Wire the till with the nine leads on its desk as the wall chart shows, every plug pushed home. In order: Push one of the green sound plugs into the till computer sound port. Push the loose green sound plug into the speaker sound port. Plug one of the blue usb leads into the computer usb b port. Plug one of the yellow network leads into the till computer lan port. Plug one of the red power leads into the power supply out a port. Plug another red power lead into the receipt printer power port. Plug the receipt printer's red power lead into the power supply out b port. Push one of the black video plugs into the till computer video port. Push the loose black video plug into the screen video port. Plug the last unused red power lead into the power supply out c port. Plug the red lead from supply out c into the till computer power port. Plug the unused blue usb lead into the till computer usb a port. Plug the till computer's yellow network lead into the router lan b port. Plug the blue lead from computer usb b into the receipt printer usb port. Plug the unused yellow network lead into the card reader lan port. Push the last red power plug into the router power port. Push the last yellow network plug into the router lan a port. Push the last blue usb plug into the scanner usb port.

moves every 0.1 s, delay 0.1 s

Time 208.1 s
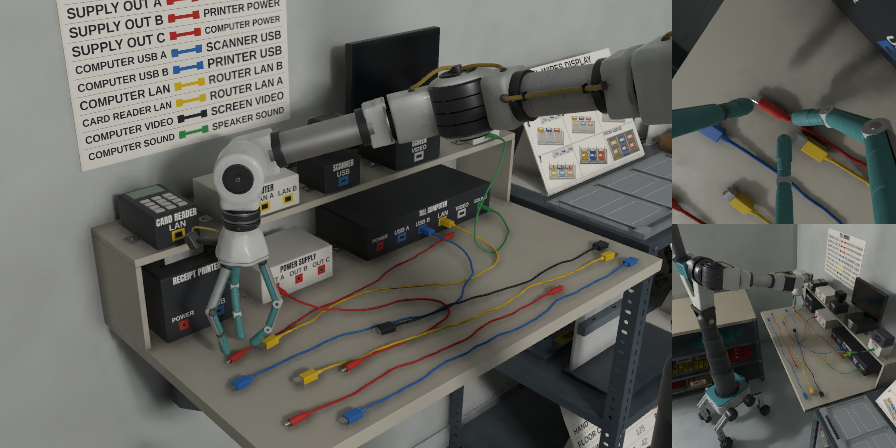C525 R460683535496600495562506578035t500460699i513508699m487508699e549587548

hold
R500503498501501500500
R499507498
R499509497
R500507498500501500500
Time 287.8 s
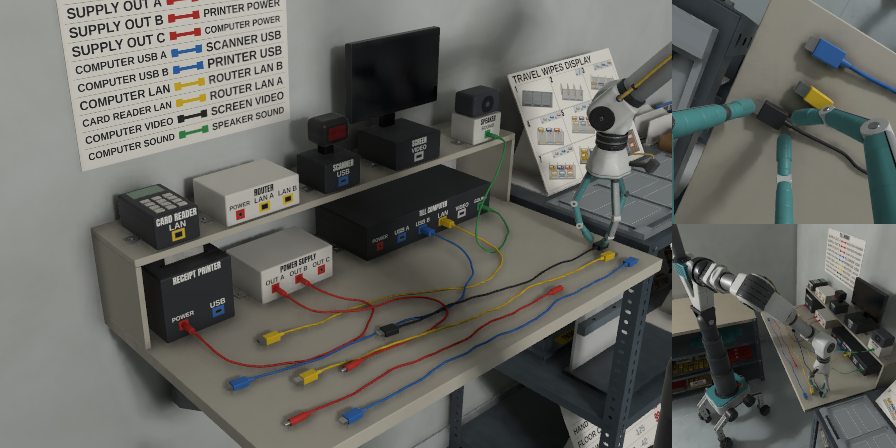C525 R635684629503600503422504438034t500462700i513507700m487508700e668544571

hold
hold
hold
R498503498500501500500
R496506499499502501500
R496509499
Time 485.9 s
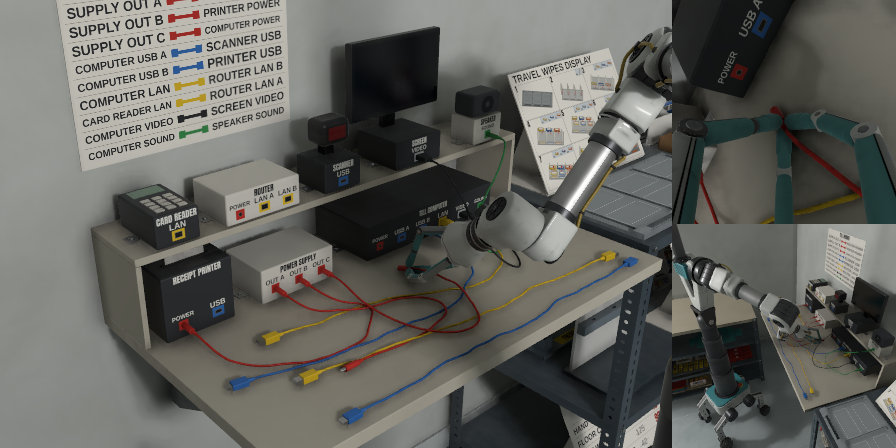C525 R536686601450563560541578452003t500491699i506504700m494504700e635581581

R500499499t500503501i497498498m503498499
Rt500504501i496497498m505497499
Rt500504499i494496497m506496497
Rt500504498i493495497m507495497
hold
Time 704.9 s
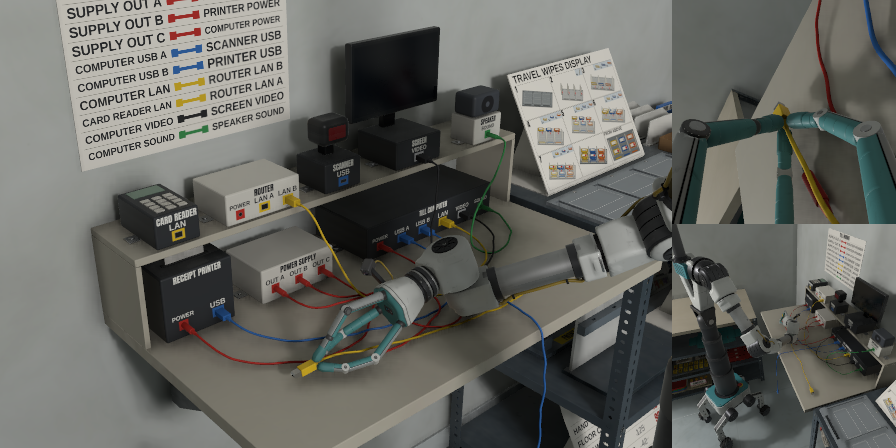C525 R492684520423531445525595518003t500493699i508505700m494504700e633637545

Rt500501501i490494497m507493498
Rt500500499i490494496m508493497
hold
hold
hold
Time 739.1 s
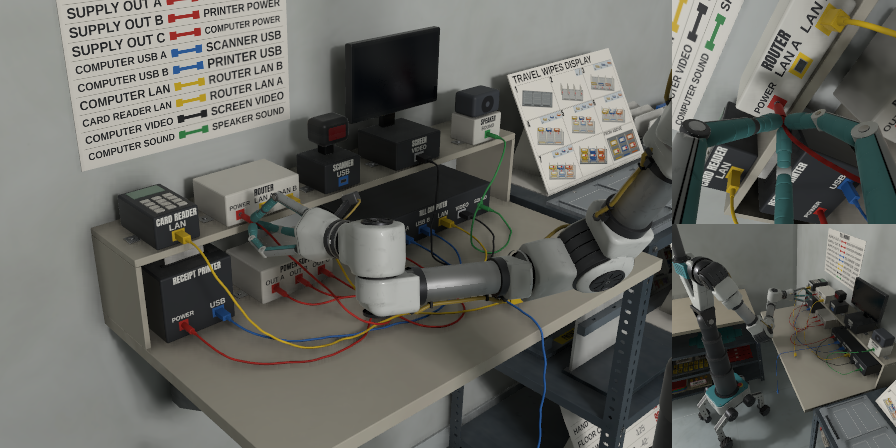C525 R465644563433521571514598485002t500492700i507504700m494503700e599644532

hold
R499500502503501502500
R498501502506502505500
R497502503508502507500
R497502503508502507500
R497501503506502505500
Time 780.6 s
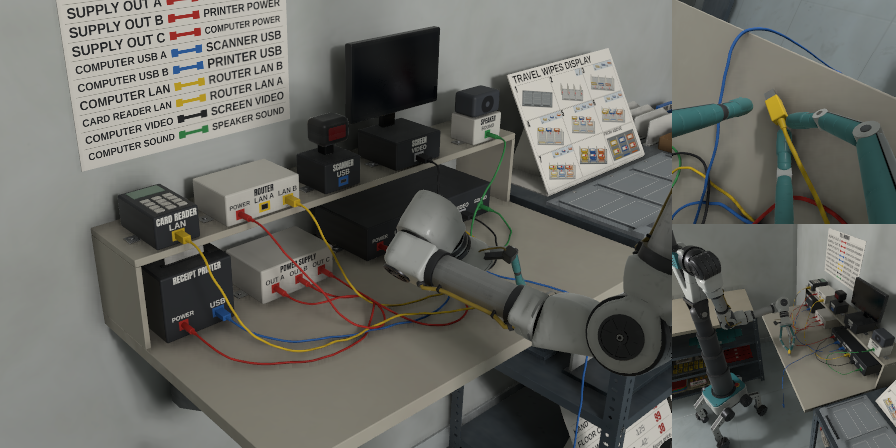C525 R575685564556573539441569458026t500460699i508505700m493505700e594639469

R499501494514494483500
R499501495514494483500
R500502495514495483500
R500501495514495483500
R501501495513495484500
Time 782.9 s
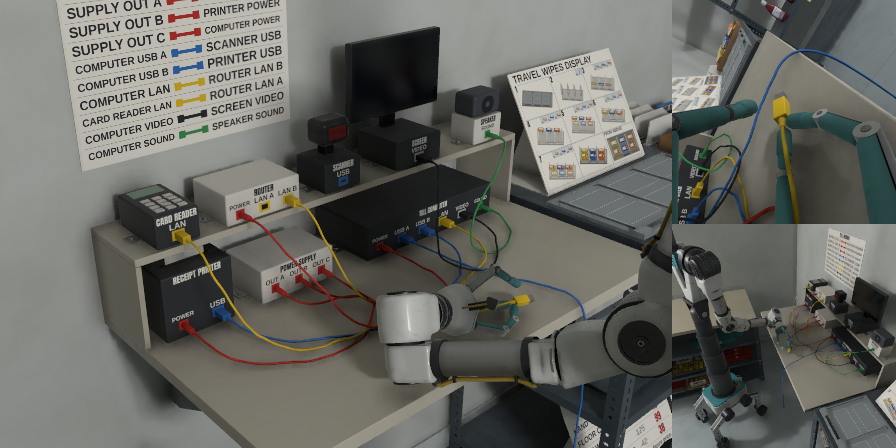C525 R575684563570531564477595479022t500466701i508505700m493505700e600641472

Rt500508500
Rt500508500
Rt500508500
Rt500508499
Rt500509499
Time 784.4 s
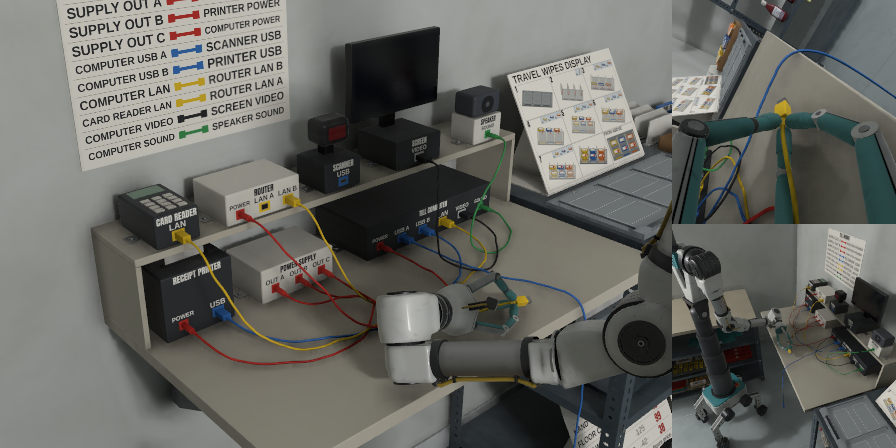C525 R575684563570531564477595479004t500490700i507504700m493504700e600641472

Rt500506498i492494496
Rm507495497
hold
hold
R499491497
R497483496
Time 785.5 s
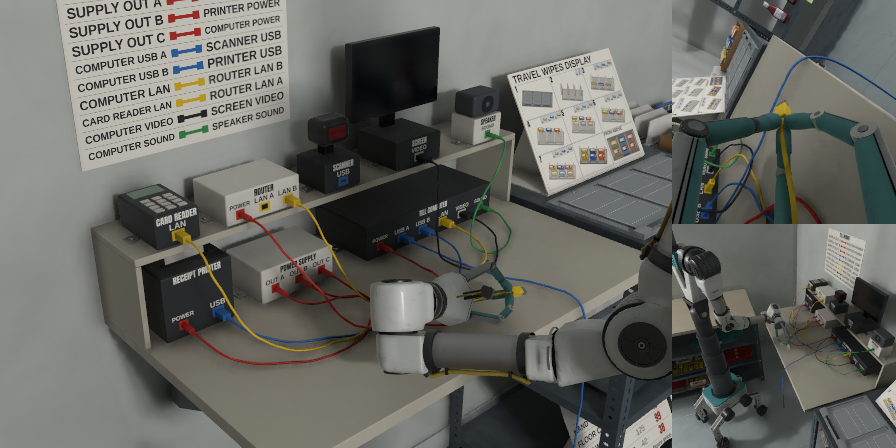C525 R572677560570531564477595479002t500491700i506503699m494503700e599641470

hold
hold
hold
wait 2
R500499499e504503511
Re507504516
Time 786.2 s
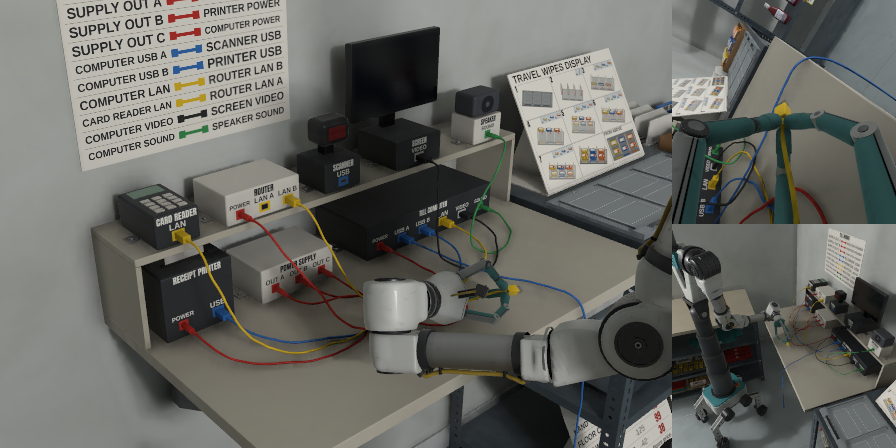C525 R570675558570531564477595479002t500491700i506503699m494503700e598640470

R498497497499497499500
R494494493498492497500
R489491488497487495500
R486489485497483494500
R484487484496480493500e522502485
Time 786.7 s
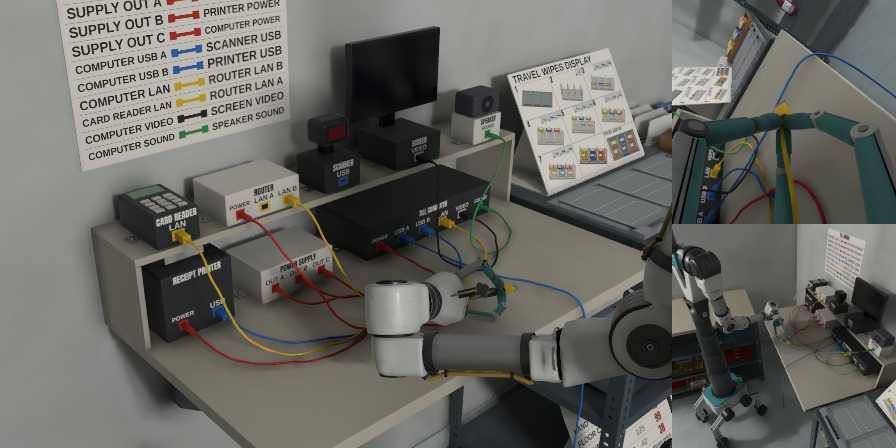C525 R568674557566530569482595476002t500491700i506503699m494503700e602642471

R484487484496479492500
R483486484496479492500
R482486485497479492500
R479485487498478492500
R477484488499478492500
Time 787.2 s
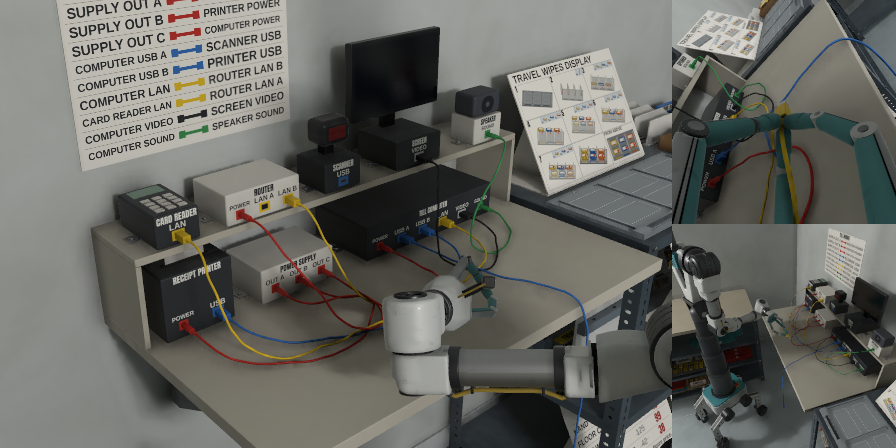C525 R558668551543529586504594467002t500491700i506503699m494503700e614643465

R474483490500478493500
R472482492501478494500
R470482493502478494500
R469481494503478494500
R469481494503478494500
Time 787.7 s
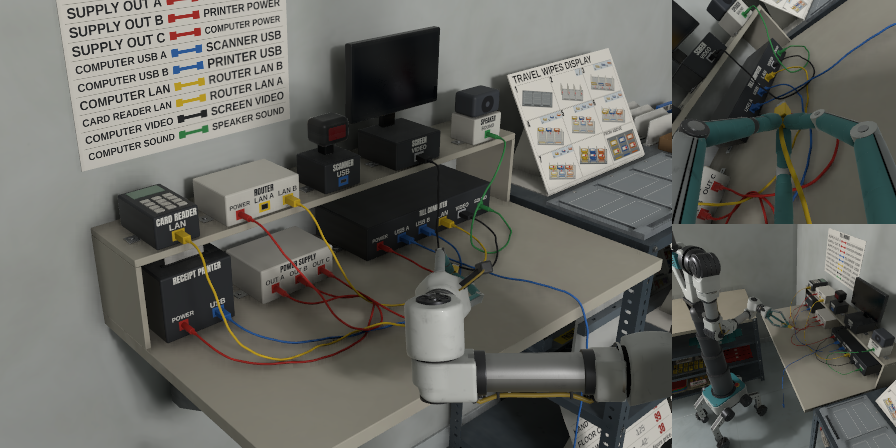C525 R543660548515525596524593472002t500491700i506503699m494503700e622644468

R469481495503478494500
R468481495503478494500
R468481496503478494500
R467481497503477495500
R466481499503477495500
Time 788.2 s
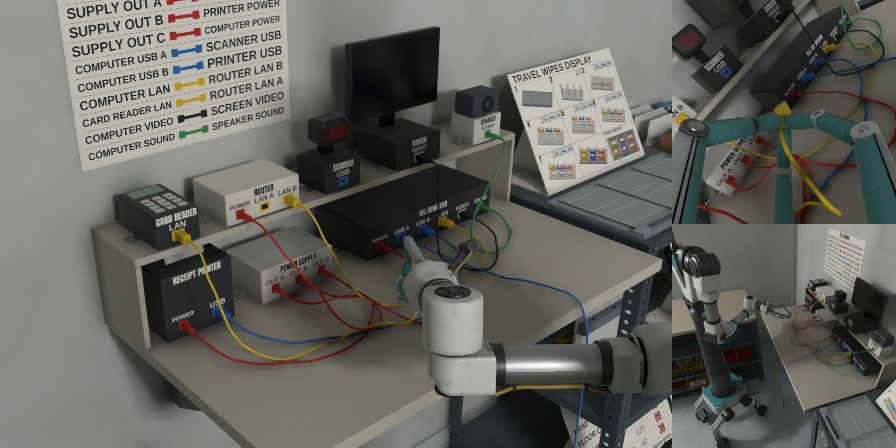C525 R529653547488522597539591485002t500491700i506503699m494503700e626644473

R463483504503477496500
R459485509504477497500
R454487517504477499500
R451489523504478501500
R449492527504478502500
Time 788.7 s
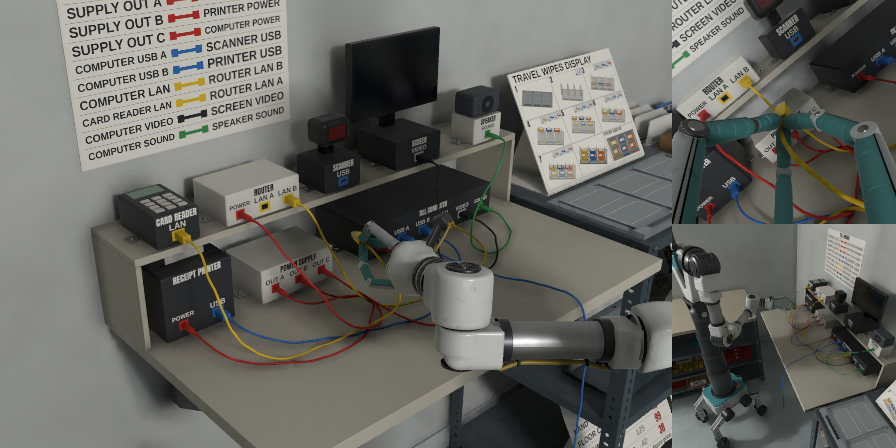C525 R507646551454518587546589506002t500491700i506503699m494503700e628644491

R449493529504479503500
R455495528503482503500
R463497526502487502500
R472499522501492501500
R479500519
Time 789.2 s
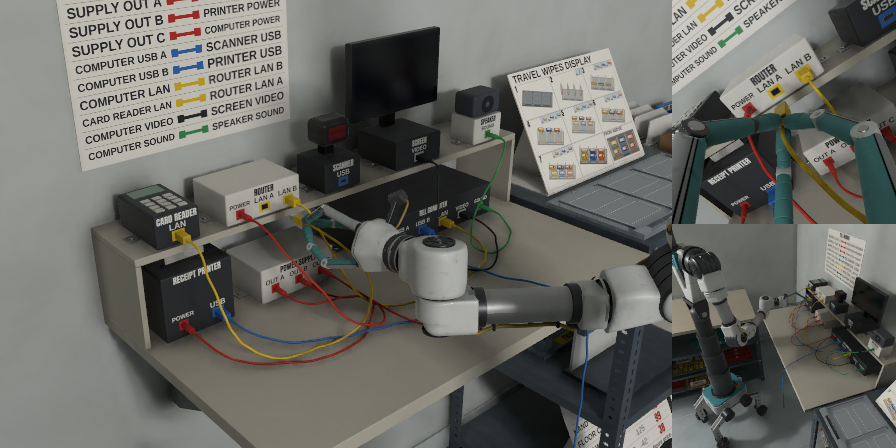C525 R486644561433512573540589521002t500491700i506503699m494503700e624641507

R487500512500498500500
R494500506
hold
hold
hold
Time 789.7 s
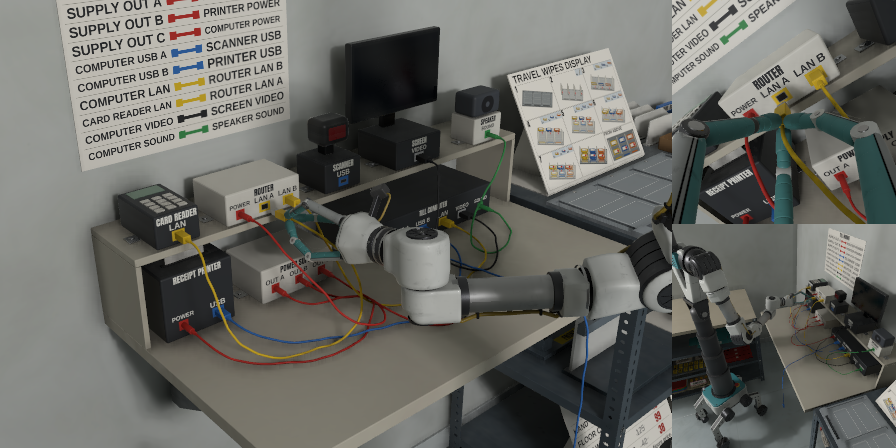C525 R480644567431512571539589523002t500491700i506503699m494503700e620640512

R497499502501500501500
R494500504503501501500
R491501507504502502500
R491501506
R493500506503501502500
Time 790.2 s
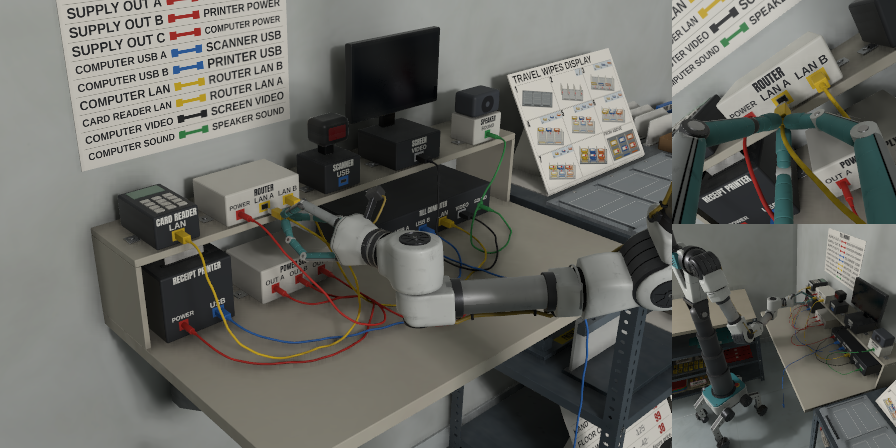C525 R478644569431509572538589525002t500491700i506503699m494503700e618640512

R495499504
R497499503
hold
R500499499
hold
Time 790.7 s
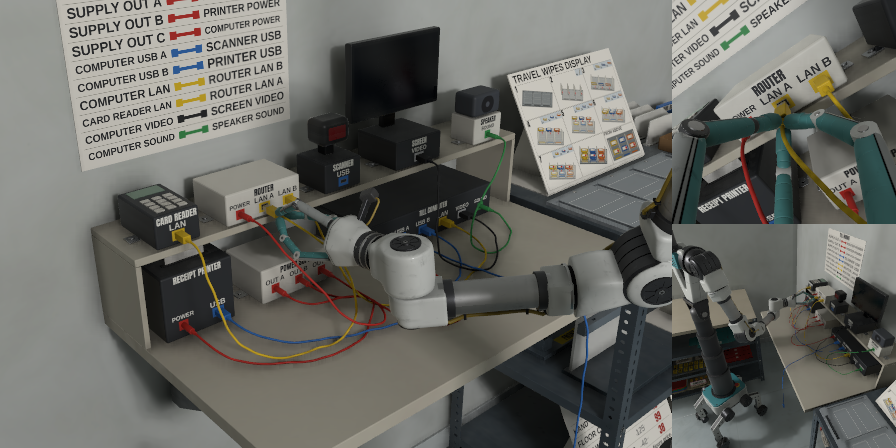C525 R476645571432506573537589527002t500491700i506503699m494503700e615639513

hold
R501499499500501500500
R501499500
R500498500
R500498501
R499498500
R499499500501500500500
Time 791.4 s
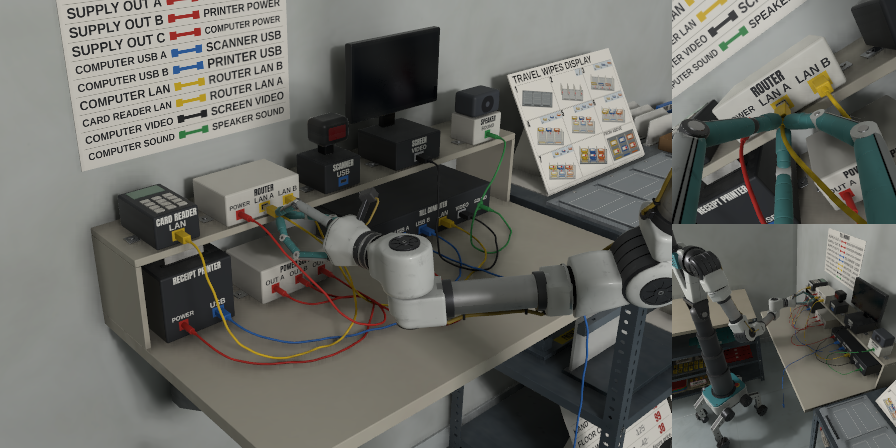C525 R476645571432506573537589527002t500491700i506503699m494503700e614639513

R499499500502500501500
R499499501503500502500
R499499501503500503500
R499499501503500503500
R499499501
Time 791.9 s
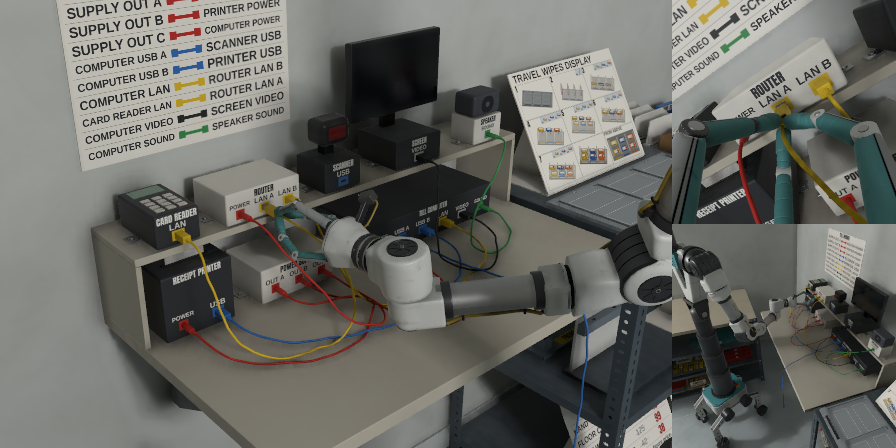C525 R475645572432503574535589529002t500491700i506503699m494503700e614639514

hold
hold
hold
R499498501t500501500i500501500m501500500
R498498503i499501500
R497498504t500502499
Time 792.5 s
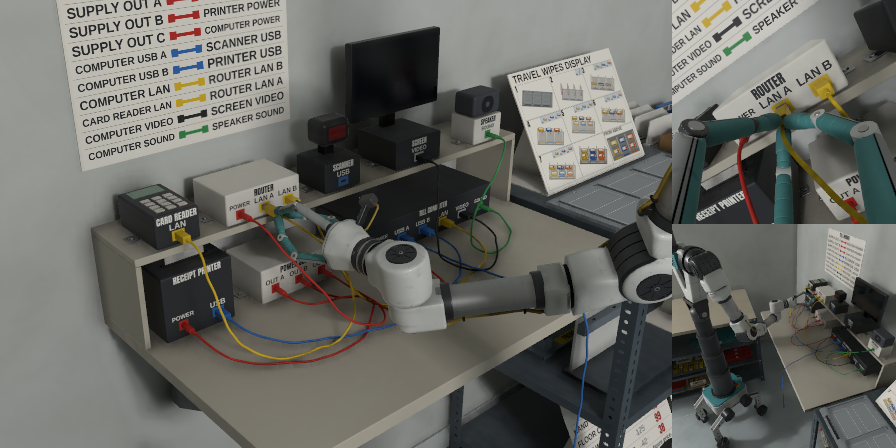C525 R475645572432501573534589530003t500491700i506503699m494503700e613638515

R496498505t500503499i498500501m502499500
R496498505i497499500m503498499
R497498505t500504498i496497499m504497499
R497498505
R497498505
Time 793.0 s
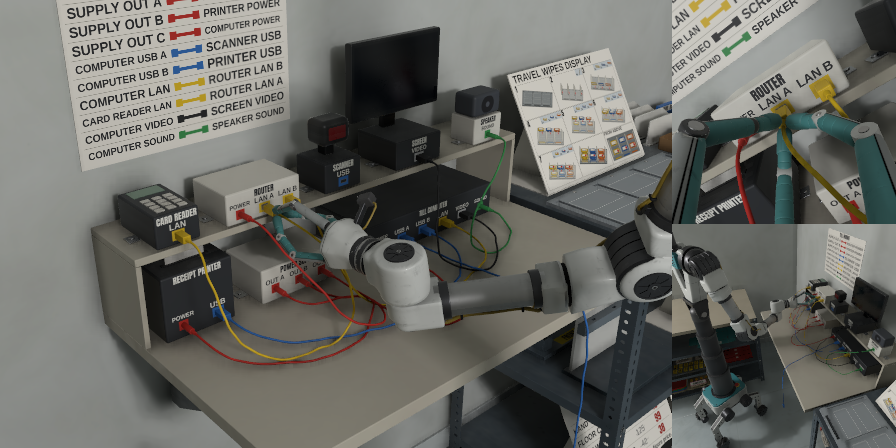C525 R474645574432501573534589530004t500491699i507505700m494504699e612638516

Rt500501500i499499499m501499500
Rt500502501i498498499
Ri497497498m502498500
Rt500504500i496496498m502498501
R497498505t500505500i495495498m503497502
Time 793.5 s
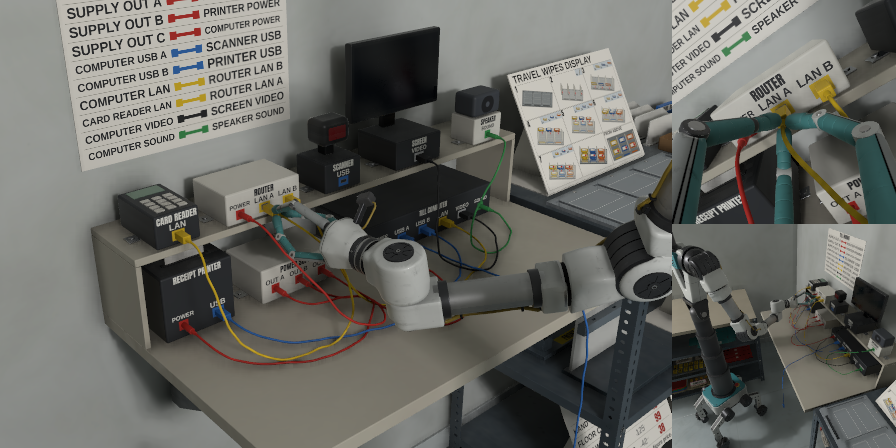C525 R474645574432501573534589530004t500490700i507504700m494504699e612638516

R496498507t500505499i494494498
R495497509t500506498i493494498m504496501
R494498509t500502497i499500500m501500498
R495497509t500503496i498502500
Rt500505495i498503500m501501497
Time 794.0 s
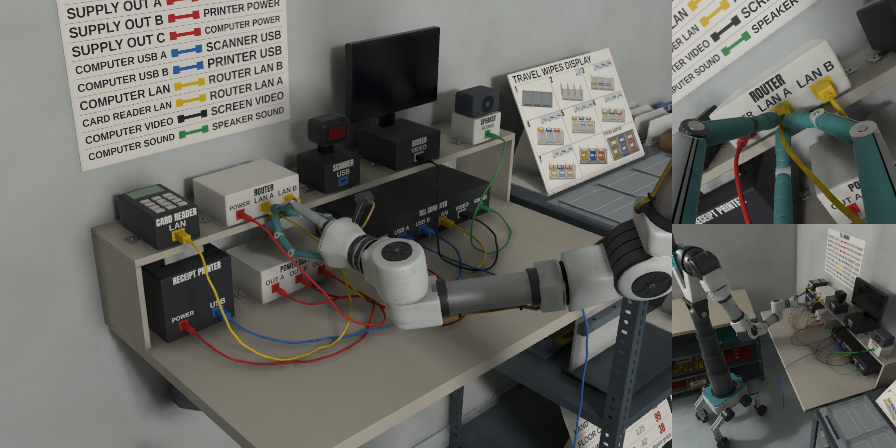C525 R474645574432501573534589530003t500489700i506502699m493503699e612638516

Rt500507496i498504501m503502498
Rt500508498i499504503m505501499
Rt500508501i501504505m508501501
hold
R496500506
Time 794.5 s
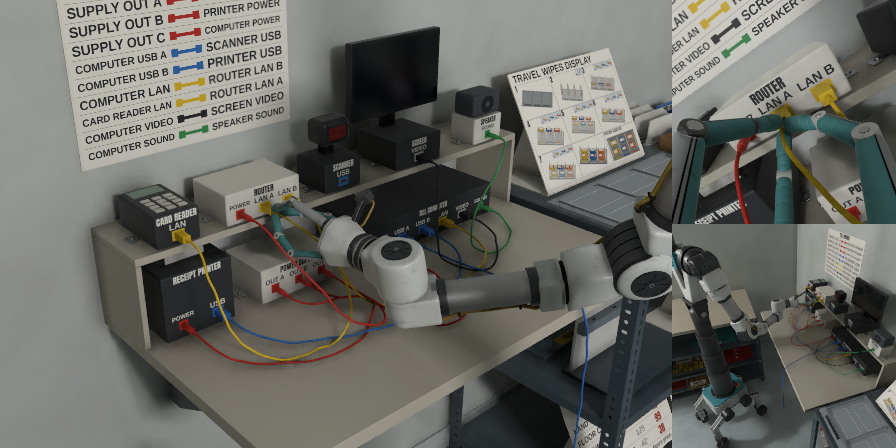C525 R474644574432500573534589531003t500493700i504504699m492505700e611638517

R497500505
R498500503
R500499501
hold
R500500501t500498499i502498498m501494498
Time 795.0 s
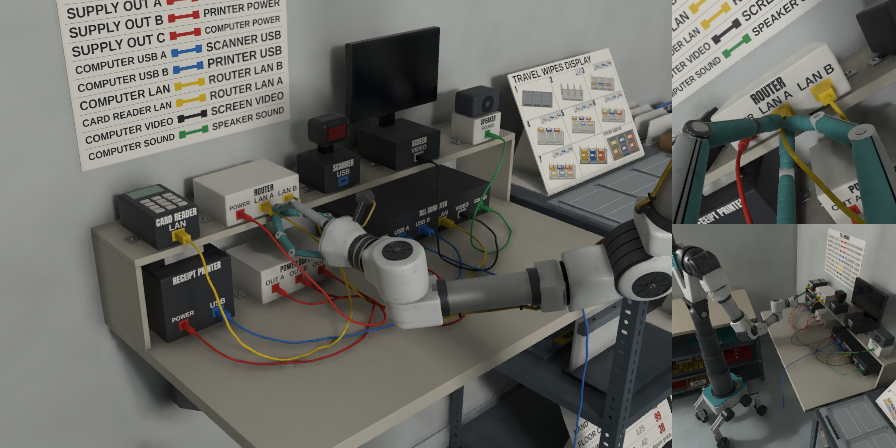C525 R474644574432500573534589531002t500493700i504505700m495508701e612638516

Rt500496498i504497497m499490497
Rt500496498i505496497m499487496
Rt500500498i501499499m498487497
Rt500505500i499502502m499489499
Rt500510501i498502502m500492501
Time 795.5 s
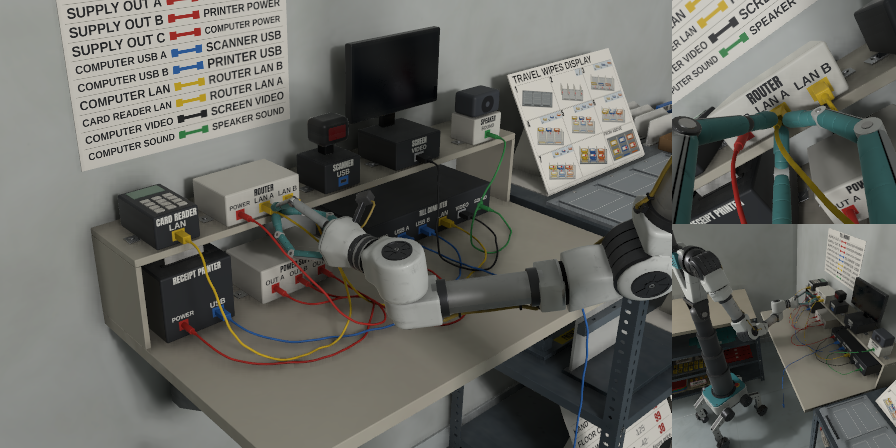C525 R474645575432501574534589530006t500487699i507502698m493500698e612638516

R500497498
Rt500491498i510507500m488507498
Rt500491496m488505497
Rt500491496m489506497
Rt500496499m494506500
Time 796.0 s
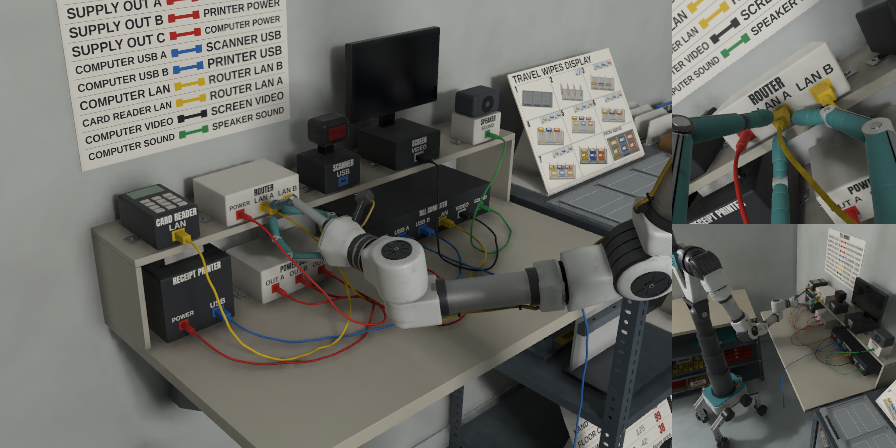C525 R474644575432501574534589530025t500480697i515509699m481506697e612638516

Rt500499502m500504502
Rt500501502m503503502
Rt500502502
Rm502500501
hold
hold
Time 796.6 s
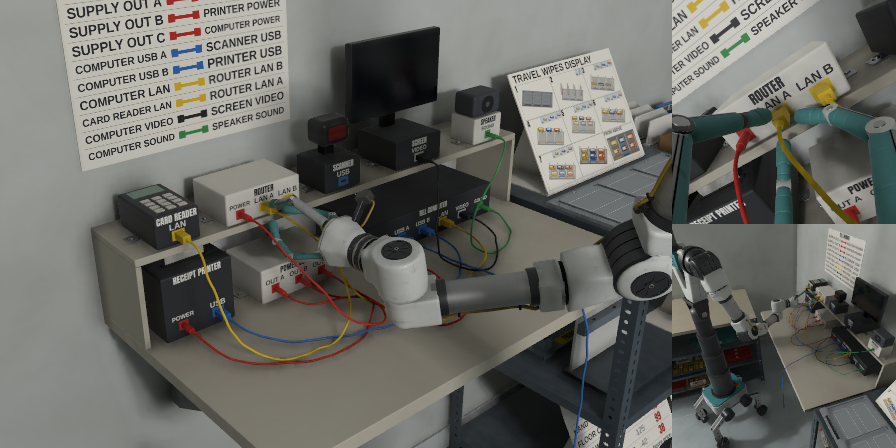C525 R474644575432501574534589530026t500480700i516509699m482510700e612638516

hold
R502491492
R503483485
R510477477
R518476473
R525477471
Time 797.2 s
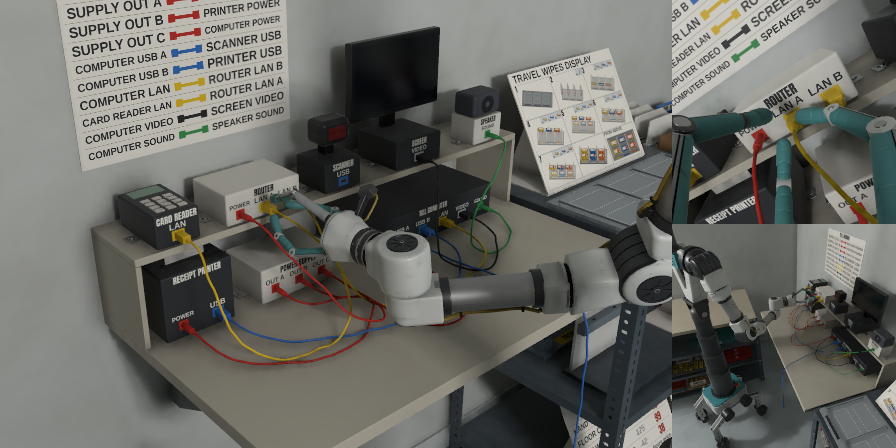C525 R477638569432501573534589530027t500480700i517510699m482510700e615639513

R527478471
R524482475
R518486481
R511492489
R505496494
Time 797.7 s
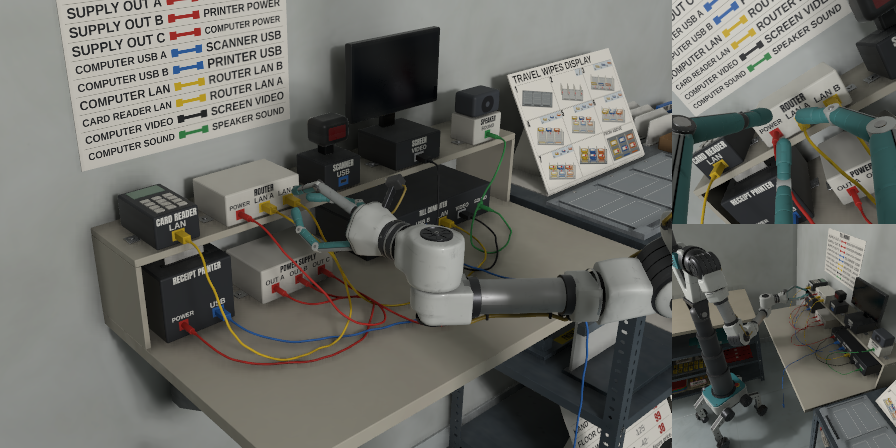C525 R486631559432501573534589530027t500480700i517510699m482510700e624641508

hold
hold
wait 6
R501498498500499501500
R501497497500498502500e504498508
R502497495499497503500e506497512
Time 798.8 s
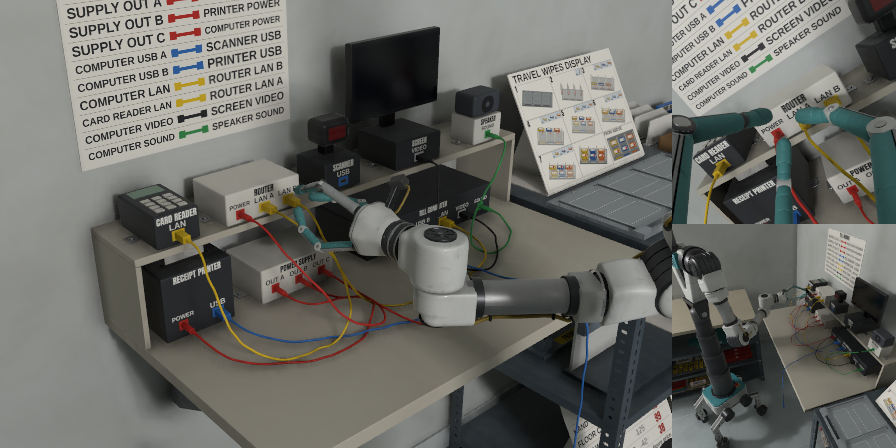C525 R486631559432500573533589530027t500480700i517510699m482510700e624641508

R503498493499496504500e508495517
R504499491498495505500e511493521
R506500490497494507500e513490526
R507502488496493508500e516487530
R510504487495491508500e518484534
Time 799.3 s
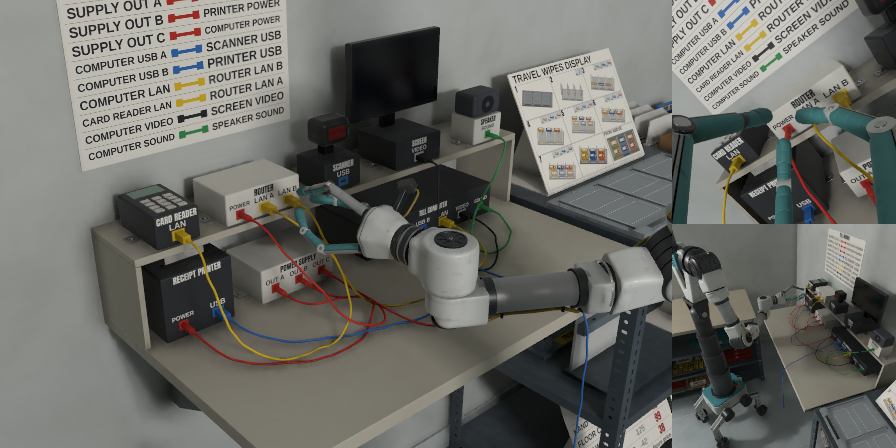C525 R487631555426497567523593529027t500480700i517510699m482510700e629638518

R512506486494490508500e520480538
R515509485492489508500e522477541
R519512484491488507500e523472543
R524516485489487506500e524468544
R529520486487486505500e525463545
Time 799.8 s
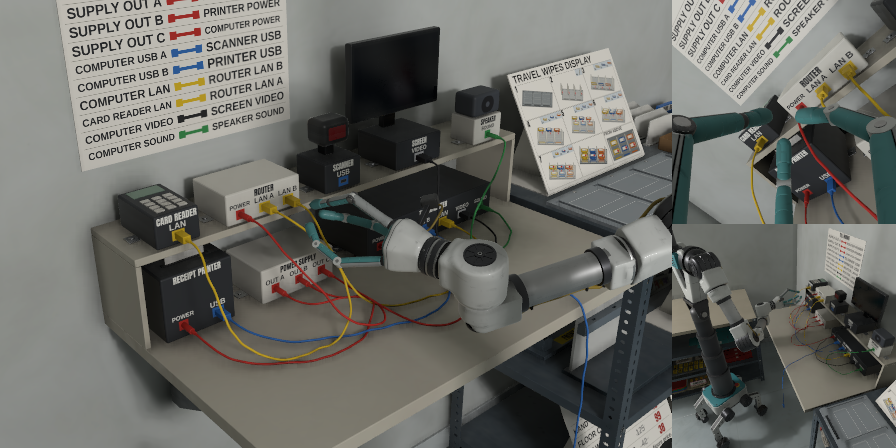C525 R492635549418495556508597522027t500480700i517510699m482510700e636630531

R534524488485486504500e525458546
R540526490483487502500e524453545
R546528493481488500500e523448544
R552529497480489498500e522444542
R558529501479491496500e521440539
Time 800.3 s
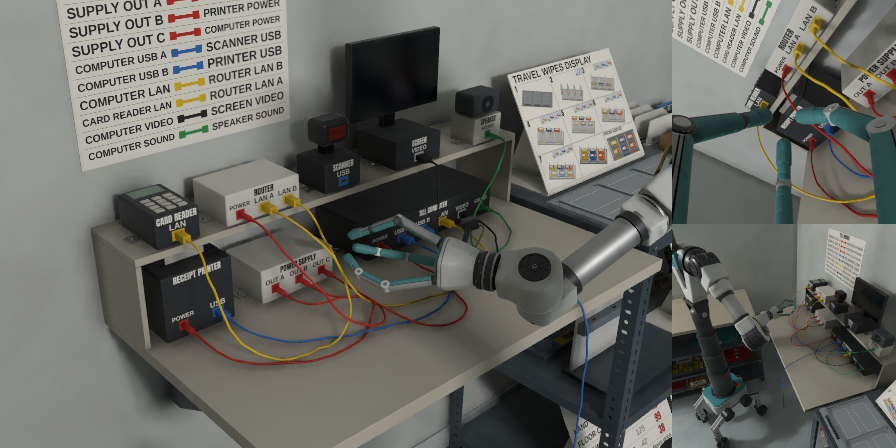C525 R509647543408503539502600498027t500480700i517510699m482510700e647612550

R563528506478493495500e518437536
R567525510477495493500e516434532
R571522515477497492500e514431529
R574517518477500491500e512430524
R576513521477503490500e509431519
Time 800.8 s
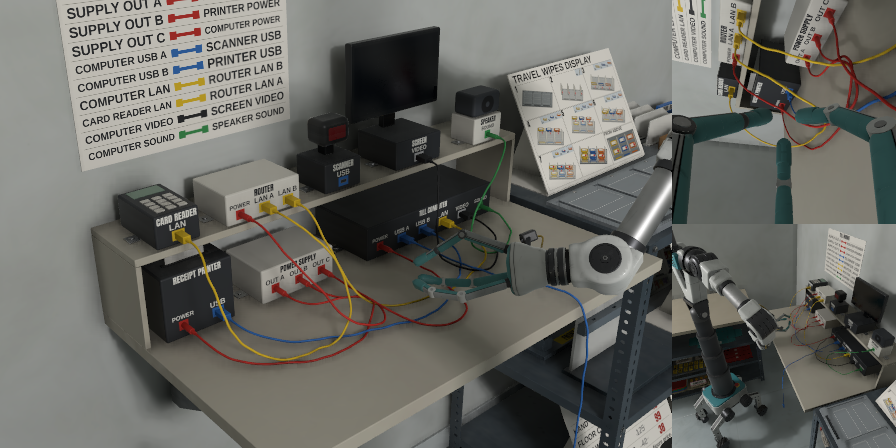C525 R541661547407525526514591461027t500480700i517510699m482510700e656579568

R576507523478506490500
R575502525479508490500
R573496525480509490500
R570492525482510490500
R565488524484512491500e499443500
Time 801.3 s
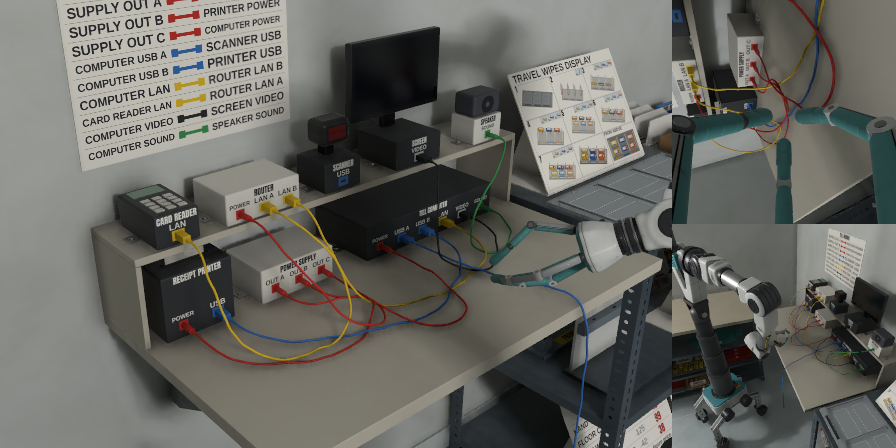C525 R572664557414545524520573435027t500480700i517510699m482510700e658555572

R561486523486513492500
R555483521488513494500
R550483519489512494500
R543483516491511495500
R536484513493510496500e498469494
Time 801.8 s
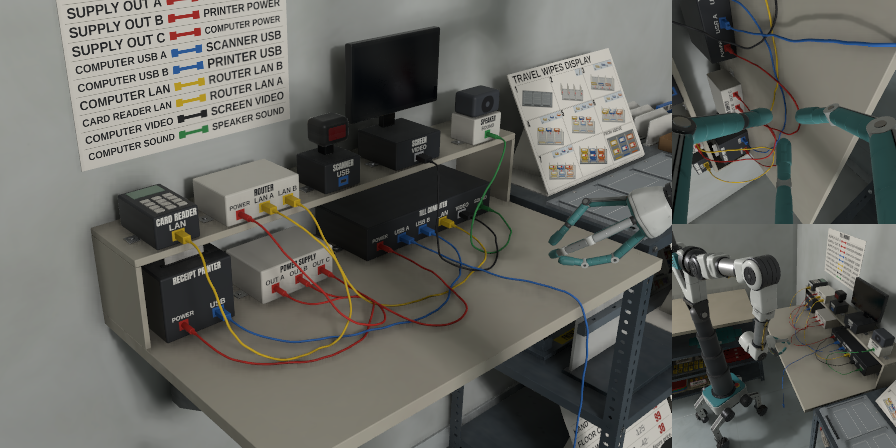C525 R600658568425560529512555417027t500480700i517510699m482510700e656528571

R529485510494509497500
R522488508496507498500
R516491505497505498500
R509495502
hold
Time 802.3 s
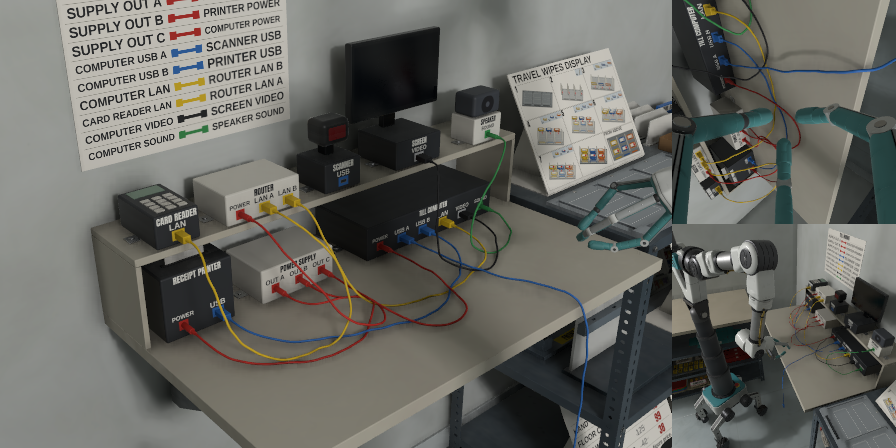C525 R610654572431564532506549413027t500480700i517510699m482510700e655520569

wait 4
R499499499
hold
hold
R509510496495505499500
R520522492489511499500
R533538488481518497500
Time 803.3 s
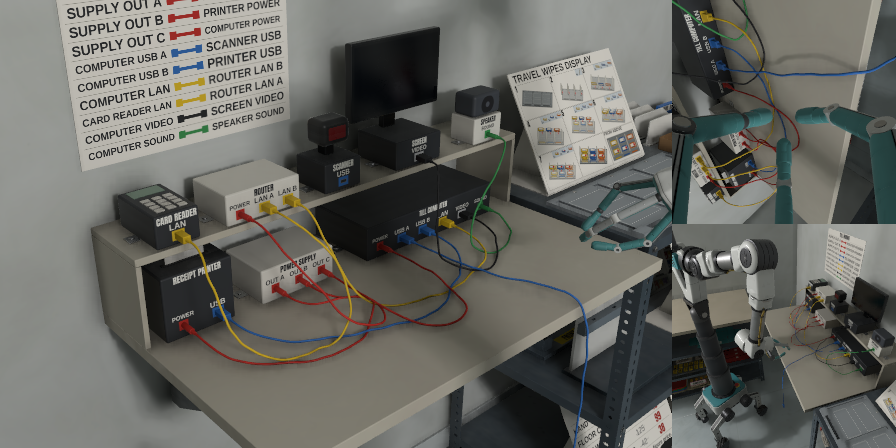C525 R613658571433567532501544410027t500480700i517510699m482510700e656522569

R540547485476523497500
R540552484474527497500
R535553484475530499500
R526551484478532500500
R517549485480534501500
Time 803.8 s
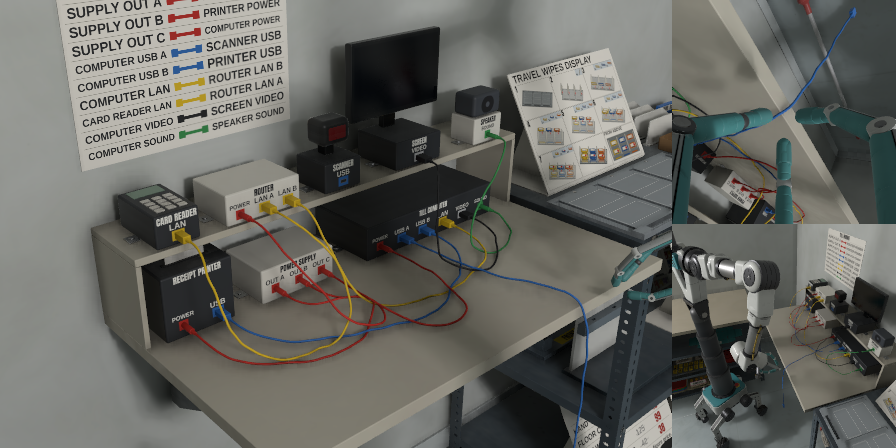C525 R628678566445578529468513406027t500480700i517510699m482510700e658535571

R508547486483536502500
R502545487485537503500
R499544487486537503500
R498543488486537504500
R497543488486537504500
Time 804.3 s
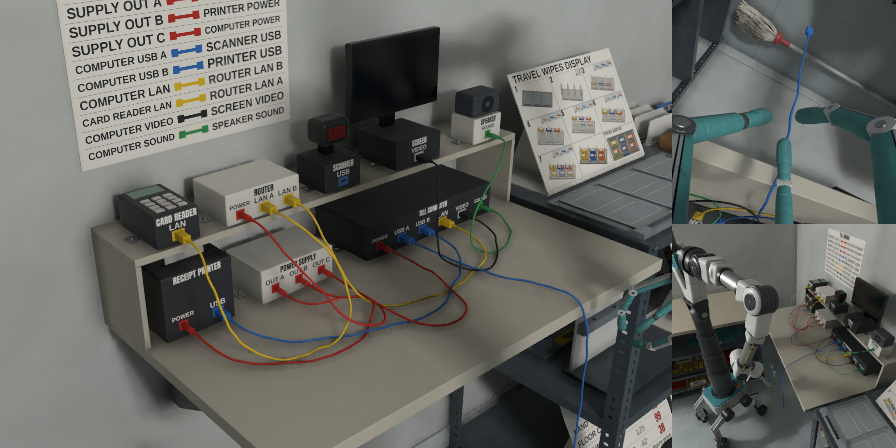C525 R632700560459584535423489437027t500480700i517510699m482510700e661555571

R496543490487537505500
R494543491488537506500
R494544493490537507500
R492544494491537507500
R492544495491538508500
